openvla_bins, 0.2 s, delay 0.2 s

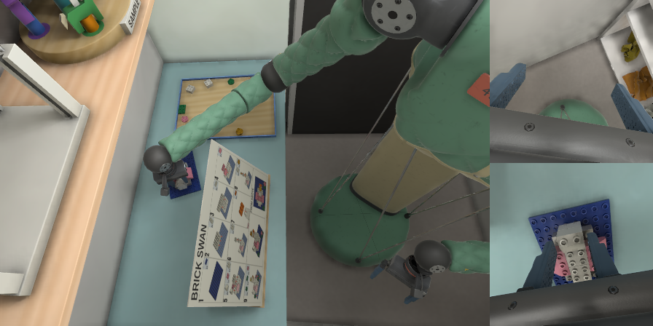R -252 72 1070, 11 41 91, -95 30 -2, 40. L 482 412 927, -22 72 66, -77 -54 33, 110. Base. Camera 1049, -11 -40 -91

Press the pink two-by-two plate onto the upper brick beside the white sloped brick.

139 97 137 130 136 146 93 128 128 128 128 128 128 255 128 128 128
